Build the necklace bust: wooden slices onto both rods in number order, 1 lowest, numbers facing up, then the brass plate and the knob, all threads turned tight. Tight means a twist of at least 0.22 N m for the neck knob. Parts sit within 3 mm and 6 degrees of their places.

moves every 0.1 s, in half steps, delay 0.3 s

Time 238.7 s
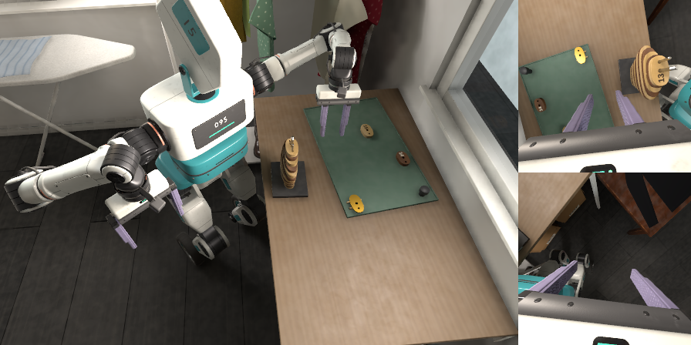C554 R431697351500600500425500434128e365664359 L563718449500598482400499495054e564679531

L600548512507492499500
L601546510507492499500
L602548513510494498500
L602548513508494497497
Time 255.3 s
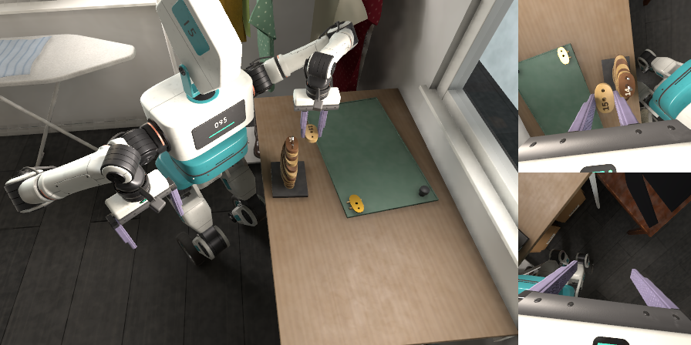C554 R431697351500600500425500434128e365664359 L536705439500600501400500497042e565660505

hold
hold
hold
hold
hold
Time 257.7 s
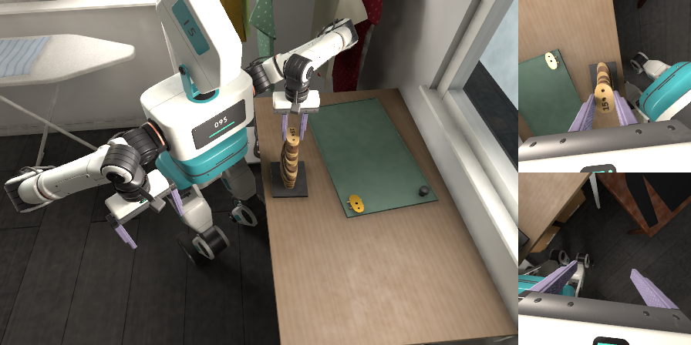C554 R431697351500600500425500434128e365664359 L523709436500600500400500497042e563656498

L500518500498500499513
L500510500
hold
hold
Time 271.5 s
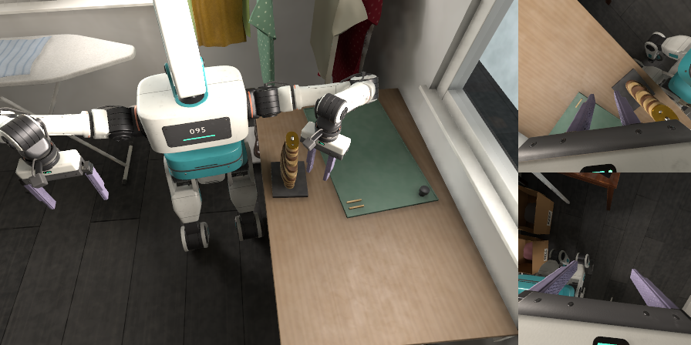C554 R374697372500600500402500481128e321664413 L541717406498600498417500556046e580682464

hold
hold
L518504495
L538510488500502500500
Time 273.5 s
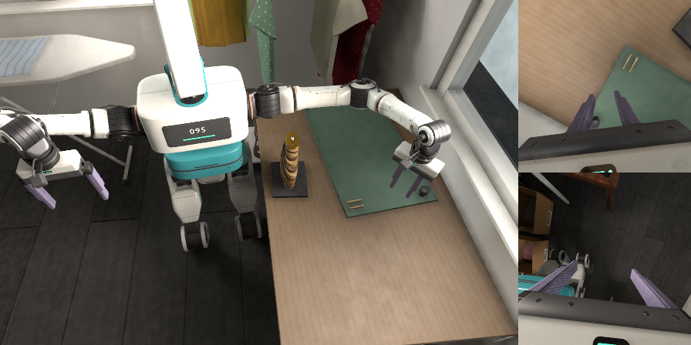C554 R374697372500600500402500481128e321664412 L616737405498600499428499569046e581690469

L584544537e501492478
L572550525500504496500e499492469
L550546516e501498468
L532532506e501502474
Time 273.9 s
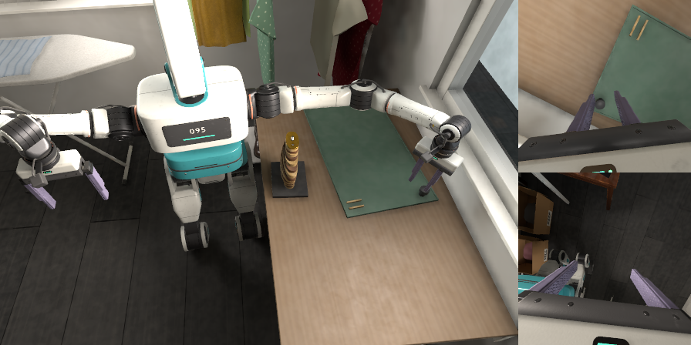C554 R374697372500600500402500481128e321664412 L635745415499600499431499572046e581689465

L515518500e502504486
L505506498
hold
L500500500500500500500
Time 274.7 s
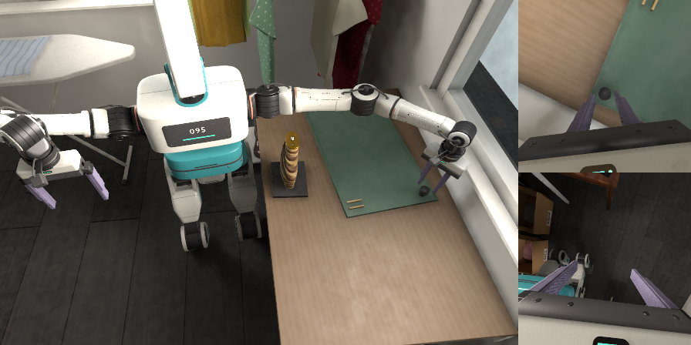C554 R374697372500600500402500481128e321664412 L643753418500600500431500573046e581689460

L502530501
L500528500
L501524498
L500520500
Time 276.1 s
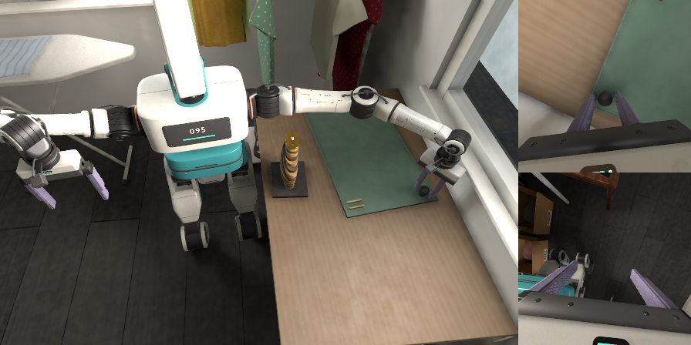C554 R374697372500600500402500481128e321664412 L643761418500600500431500573033e581692460

L500482500
L498462499
L485440493500496500500
L469428486500492500500
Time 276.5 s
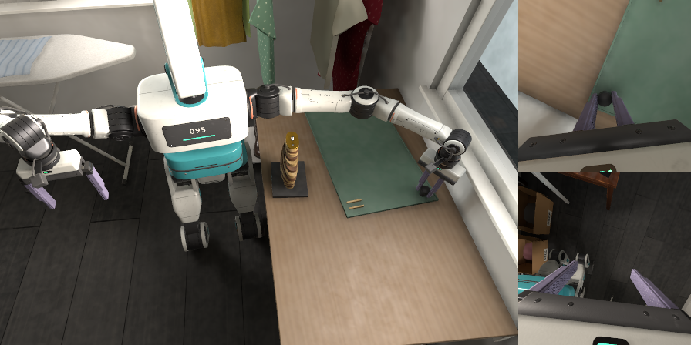C554 R374697372500600500402500481128e321664412 L643760418500600500431500573032e581691460

L445436471500482500500
L424452455502472501500
L414462448501468503500
L411466445499468502500
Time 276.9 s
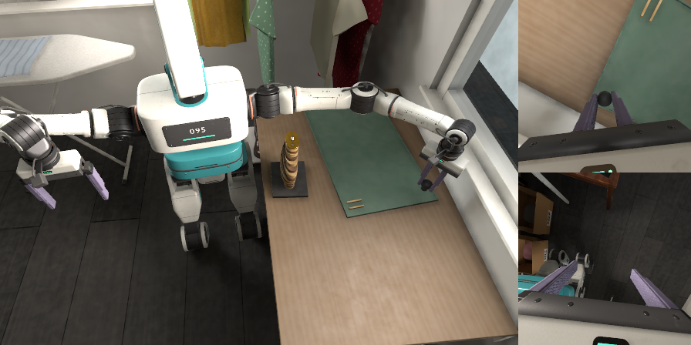C554 R374697372500600500402500481128e321664412 L637746414501600499426501568032e581689465

L411466445499468502500
L409466444501468503500
L409466444501468503500
L409466444499468502500e496478474
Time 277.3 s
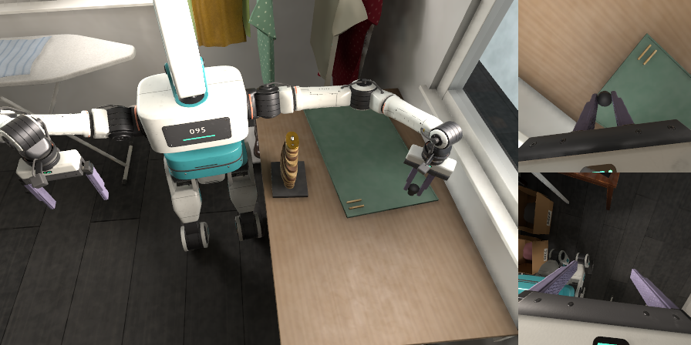C554 R374697372500600500402500481128e321664412 L618738403501600500412501548032e581689466

L409466449499468502500
L409464453499466502500
L406464460499466502500
L402462469499464502500
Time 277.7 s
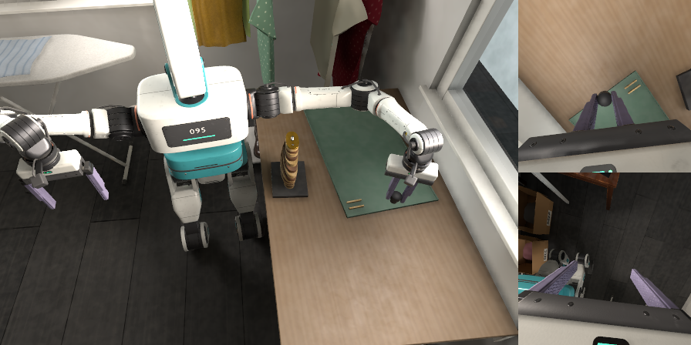C554 R374697372500600500402500481128e321664412 L596729389501600500403501523032e580685460

L400460484499464502500
L400462497499464502500
L402462513501464503500
L403462527501464503500e496478500
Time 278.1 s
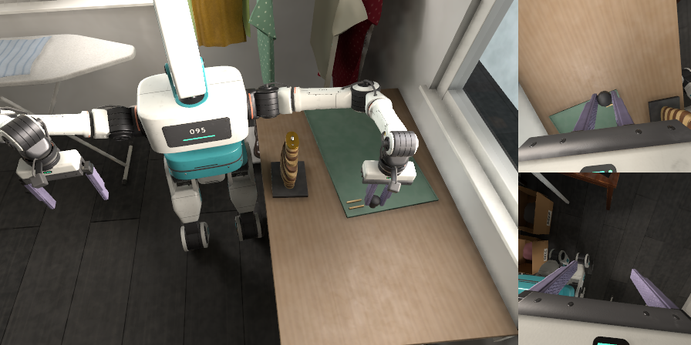C554 R374697372500600500402500481128e321664412 L574721384501600500400501496032e579681455

L406462539501464503500
L409464547501466503500
L410464550501466503500
L411464552501466503500
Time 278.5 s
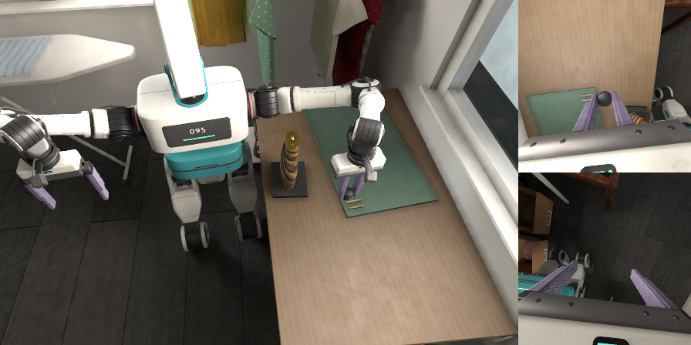C554 R374697372500600500402500481128e321664412 L556714389501600500404501473032e578677454

L410464554501468503500
L410466554501468503500
L410466554502468501500e484456493
L411464552502468501500e480448491
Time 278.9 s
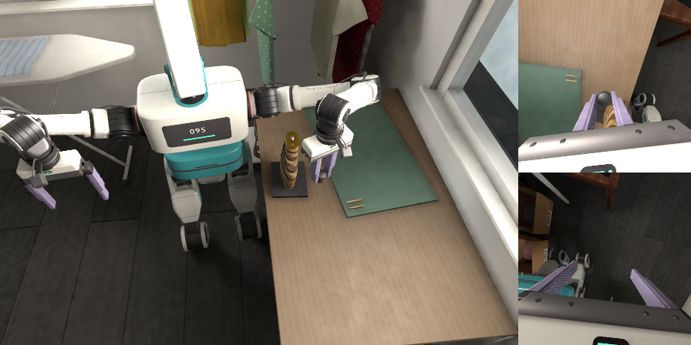C554 R374697372500600500402500481128e321664412 L534705402501600499415500447032e577672454

L417468548501470503500e478452490
L428472543501474503500e479458493
L447478531503482503500e482466496
L465486519501488503500
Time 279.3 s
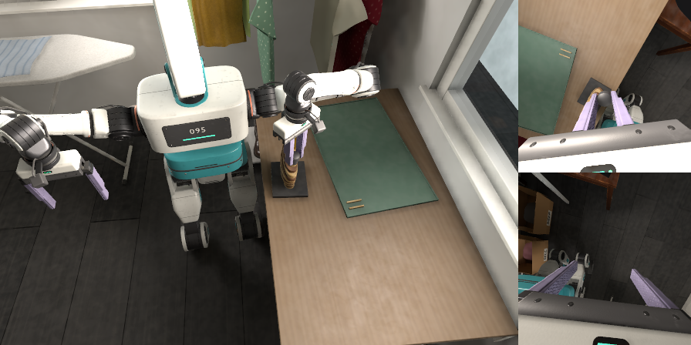C554 R374697372500600500402500481128e321664412 L518699412502600499428501431032e573662452

L483494508501494503500
L495498502
hold
hold
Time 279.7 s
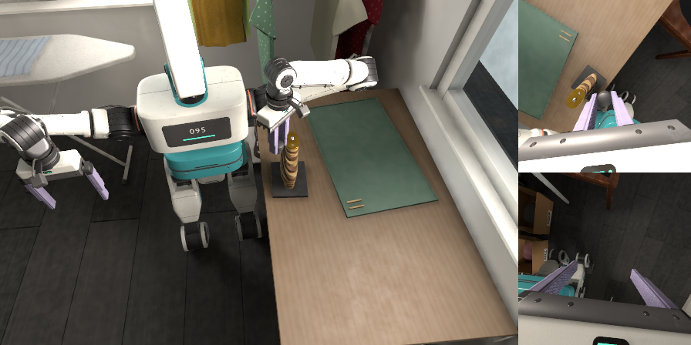C554 R374697372500600500402500481128e321664412 L510696417501600500435500424032e570657451

B500500501
B500500509
B500500523
R503500499 B500500539
L502500501 B500500553
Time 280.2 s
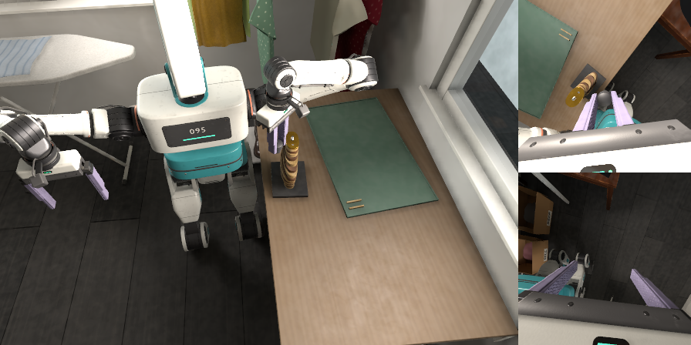C554 R375697372500600500402500481128e322664411 L510696417500600500435500424032e570657453

B500500563
B500500568
L502500501500498500500 B500500568
B500500564
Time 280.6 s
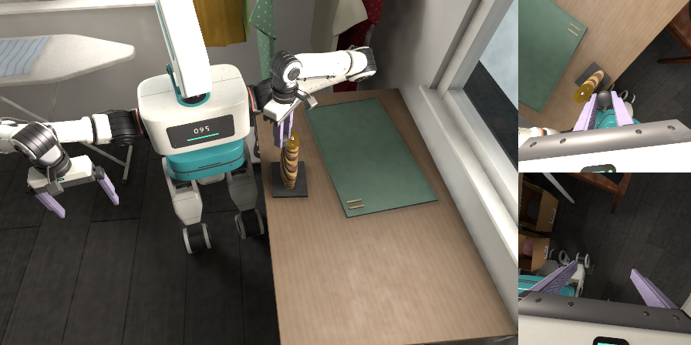C554 R388697364500600500405500468128e331664394 L516696426500600500445500416032e571657472

L500500500500500500500 B500500557
R500500500 B500500545
B500500531
R498500499 B500500514
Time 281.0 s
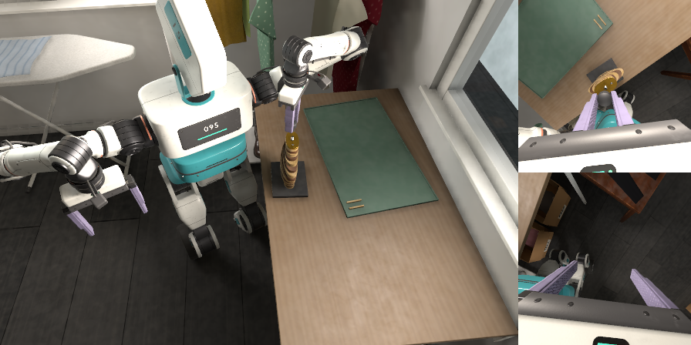C554 R412697354500600500415500448128e348664373 L523696443500600500466500406032e567657497

L499498497
hold
L498500499
R499500502
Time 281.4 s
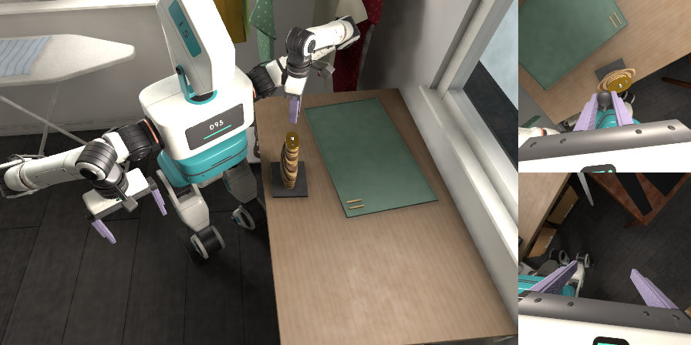C554 R418697353500600500418500443128e353664368 L525696448500600500471500404032e565657504

hold
L500500500
hold
hold
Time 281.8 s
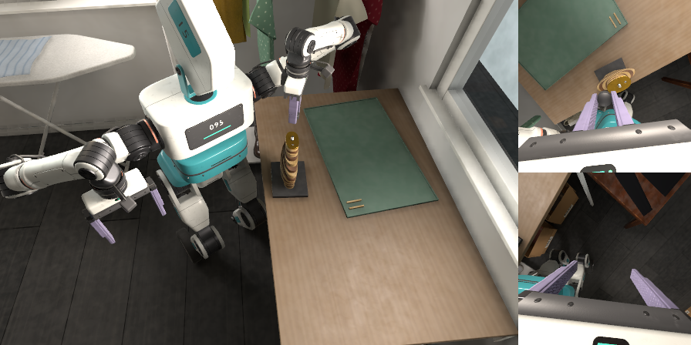C554 R418697353500600500418500443128e353664368 L524696448500600500471500404032e565657504

L502506505
L502512510
L502516505
L499516497
L499512497
hold
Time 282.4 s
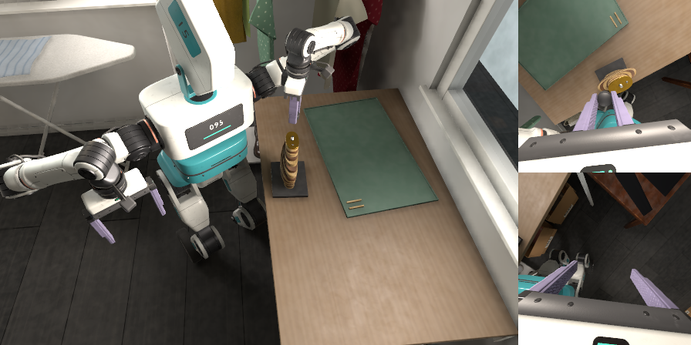C554 R418697353500600500418500443128e353664368 L525697449500600500471500404032e566658505

L500500500
hold
hold
hold
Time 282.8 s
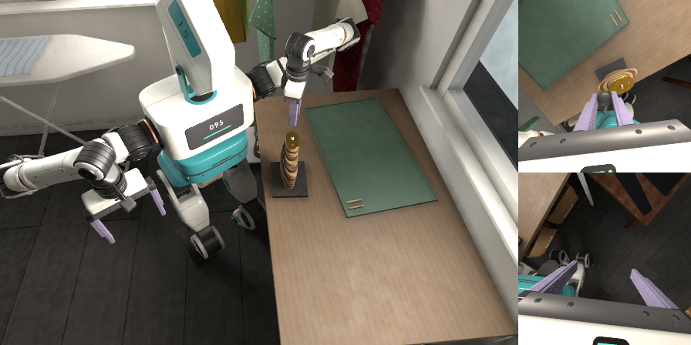C554 R418697353500600500418500443128e353664368 L524699448500600500471500404032e566659505

hold
L499500487
L498498471
L495498456
L493500451
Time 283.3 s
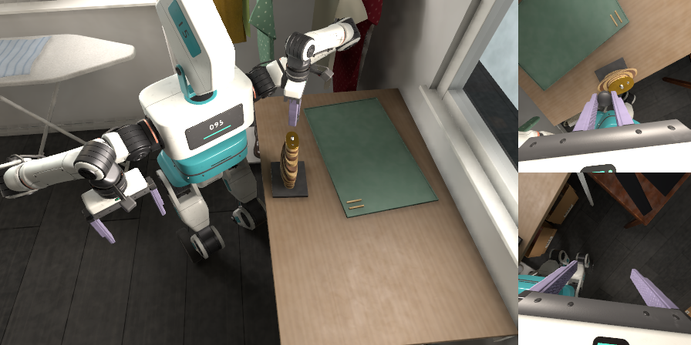C554 R418697353500600500418500443128e353664368 L524699447500600500471500404032e566658504

L495502458
L497504472
L498510486
L500514496
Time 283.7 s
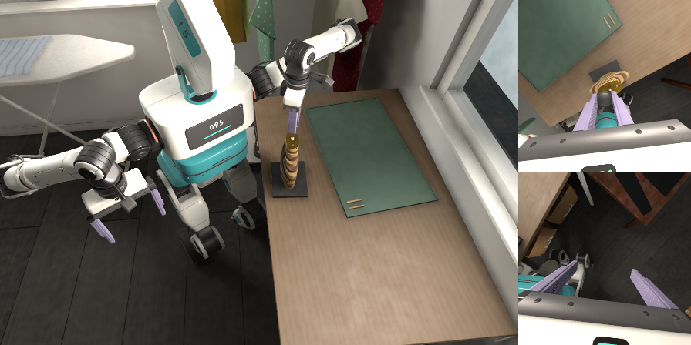C554 R418697353500600500418500443128e353664368 L523699438500600501471501404032e565655496

L500514500
L500512500
L500508500
hold
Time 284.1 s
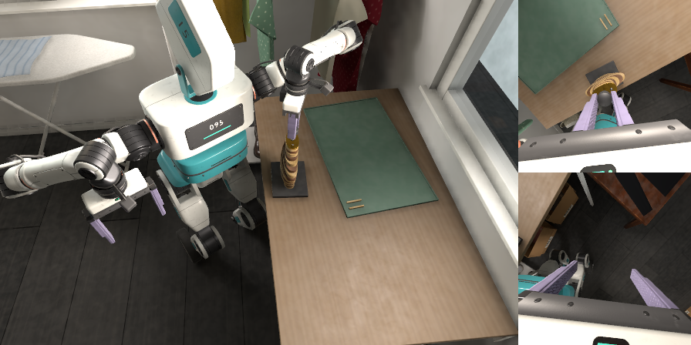C554 R418697353500600500418500443128e353664368 L523702436500600500471500404032e566655494

hold
hold
L500504500
L500508500500504500500
L500508500500532500500
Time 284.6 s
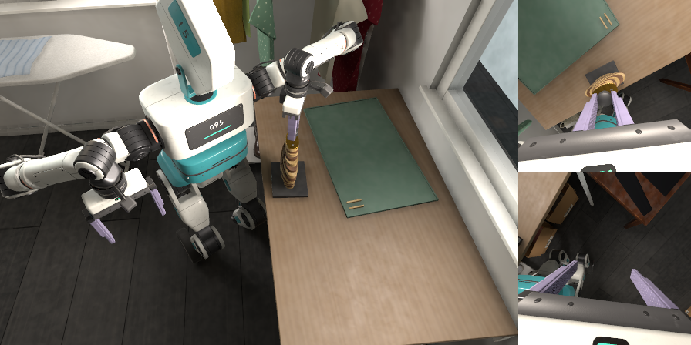C554 R418697353500600500418500443128e353664368 L523703436500600500471500404032e566656495

L500502500500564500500e505508494
L500500500500588500500
L500500500500604500500
L500500500500610500500
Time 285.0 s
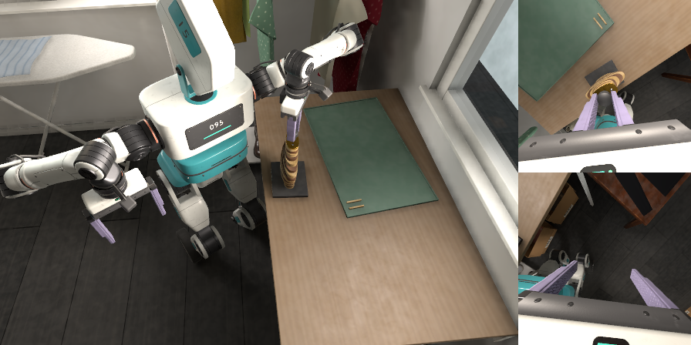C554 R418697353500600500418500443128e353664368 L523704436500600500442500419032e567657494

L500500500500610500500e508518486
L500500500500610500500
L500500500500610500500
L500500500500610500500e503508493
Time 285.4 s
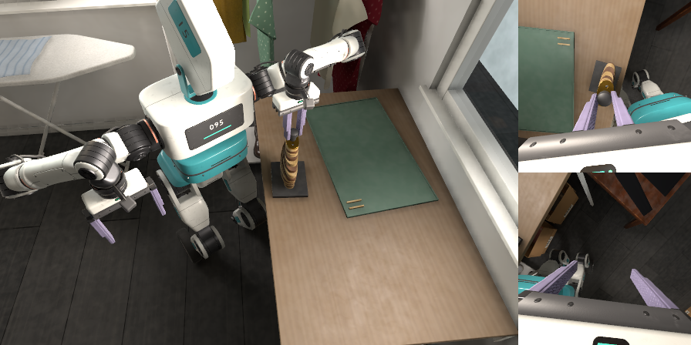C554 R418697353500600500418500443128e353664368 L523704436500600500403500477032e569661490

L500500500500610500500e499498502
L500500500500610500500e500498504
L500500500500612500500e501502498
L500500500500612500500e501502498
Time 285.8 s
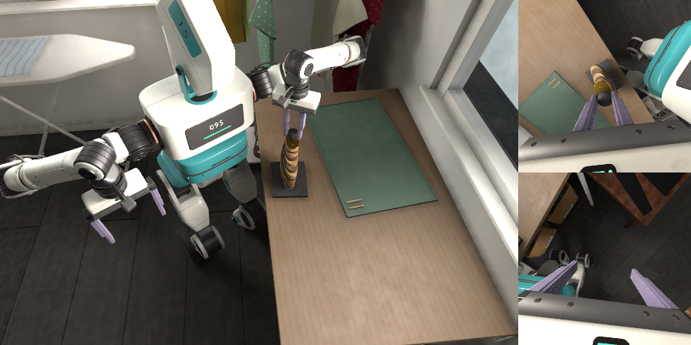C554 R418697353500600500418500443128e353664368 L523704436500600500423500564032e570663488

L500500500500610500500e500502496
L500500500500610500500e500500500
L500500500500610500500e499498502
L500500500500610500500e500500500
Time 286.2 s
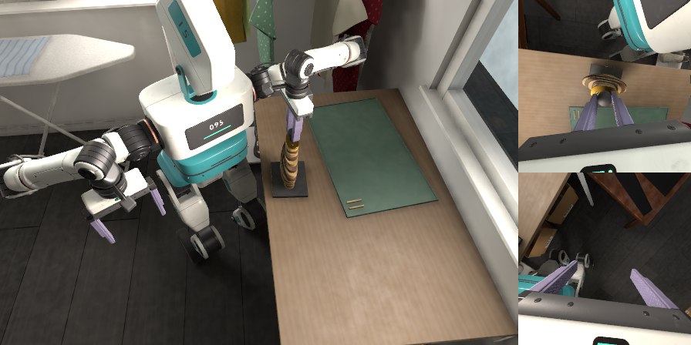C554 R418697353500600500418500443128e353664368 L523704436500600500496500600032e570664488

L500500500500612500500e499498502
L500500500500612500500e501502498
L500500500500610500500e500500500
L500500500500610500500e499500497
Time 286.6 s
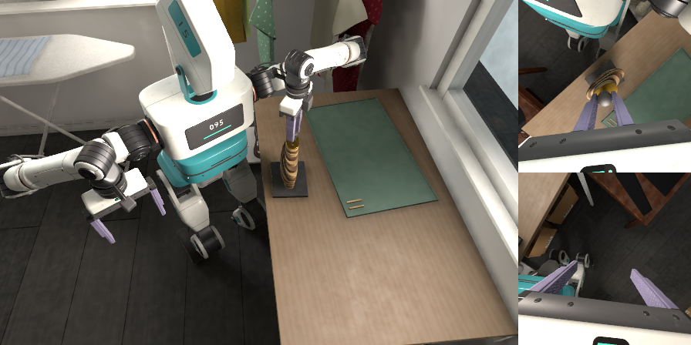C554 R418697353500600500418500443128e353664368 L523704436500600500571500570032e570664488

L500500500500608500500e500500500
L500500500500598500500e502504496
L500500500500580500512
L500500500500548500500
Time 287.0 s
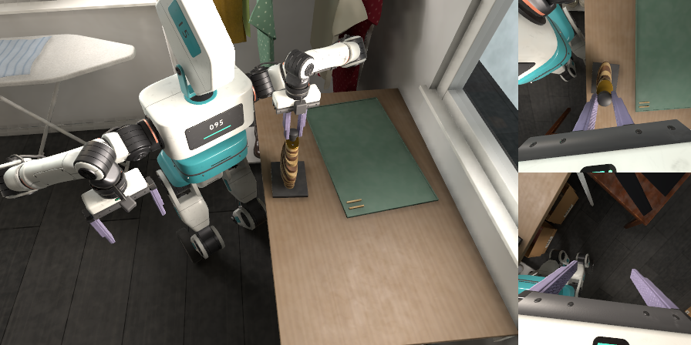C554 R418697353500600500418500443128e353664368 L523704436500600500600500506032e570664488

hold
hold
hold
hold
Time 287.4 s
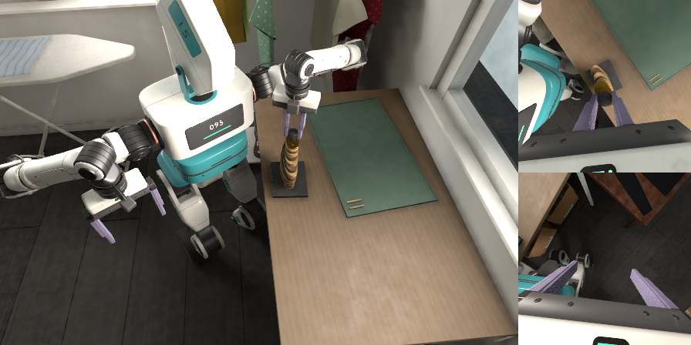C554 R418697353500600500418500443128e353664368 L523704436500600500595500468040e571666487

L500500500500498500500
L500500500500484500500
L500500500500468500500e496490509
L500500500500448500500
L500500500500430500500
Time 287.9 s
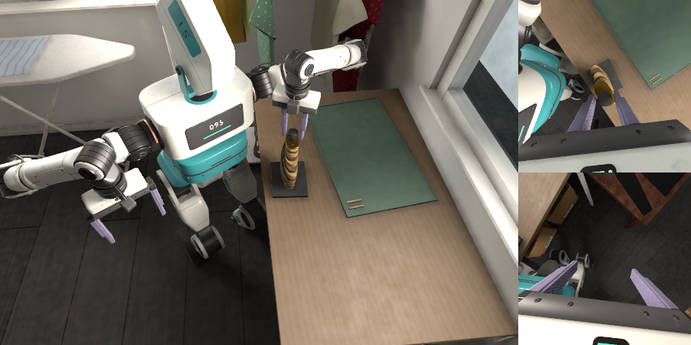C554 R418697353500600500418500443128e353664368 L523704436500600500596500472044e571665487

L500500500500412500500e493482516
L500500500500400500500
L499500502500394500500
L500500500500392500500e490480517
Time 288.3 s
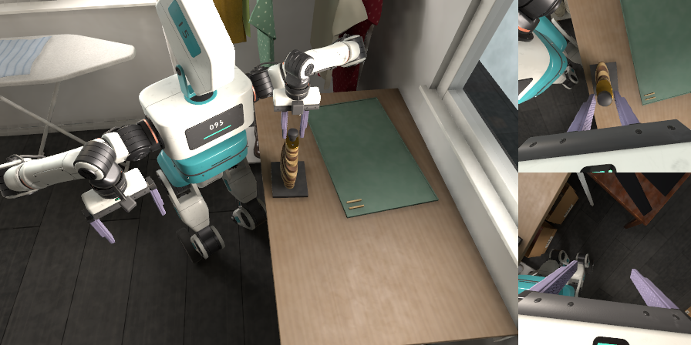C554 R418697353500600500418500443128e353664368 L523704436500600500597500523044e569662490

L500500500500392500500
L500500500500392500500e487478518
L500500500500392500500
L500500500500392500500
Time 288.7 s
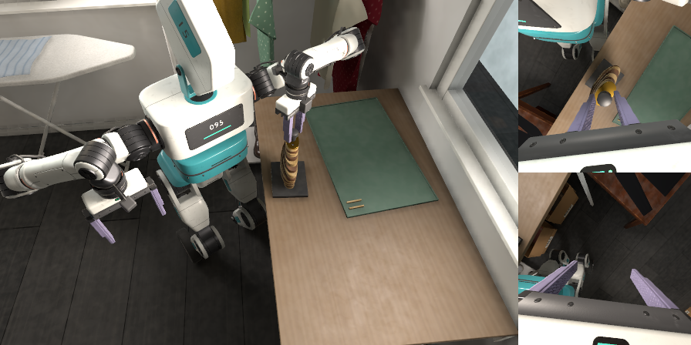C554 R418697353500600500418500443128e353664368 L523704436500600500551500586044e567658493

L500500500500392500500e487480518
L500500500498392499500
L500498500498394499500
L500500500500394500500e484480517
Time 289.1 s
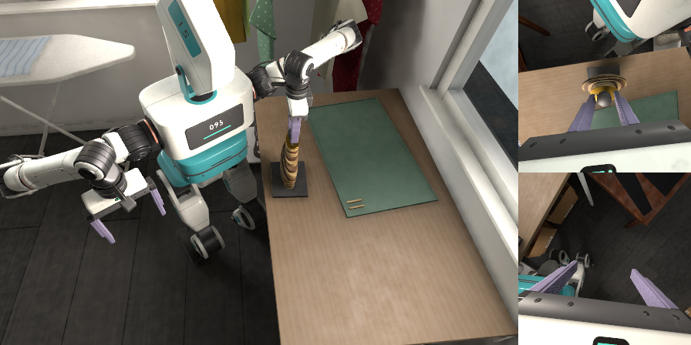C554 R418697353500600500418500443128e353664368 L523704436500600501472499596044e565654496

L500500500500392500500
L500500500500392500500e481476518
L500500500500392500500e488484512
L500500500498392499500
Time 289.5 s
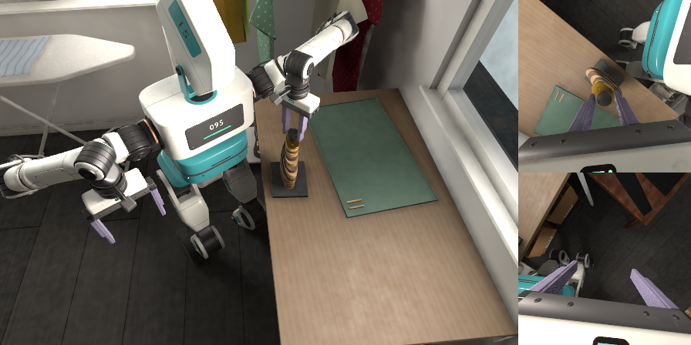C554 R418697353500600500418500443128e353664368 L523704436500600500407500537044e561649500

L500500500500392500500e500500500
L500498500500392500500e507508494
L501500498500392500500
L500500500500394500500e501502498
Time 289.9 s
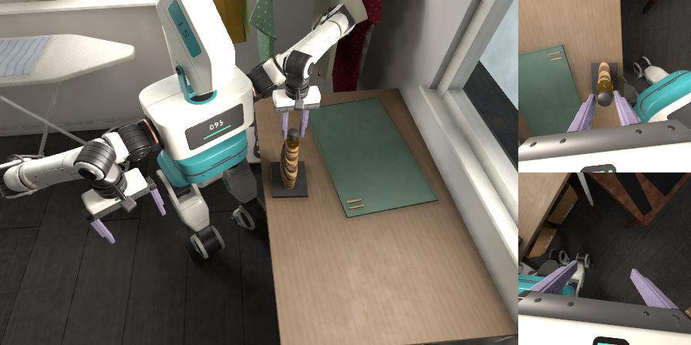C554 R418697353500600500418500443128e353664368 L523704436500600500406500467044e559647502

L500500500500394500500
L502500501500392500500e501500498
L500500500500392500500e503502497
L500500500500394500500
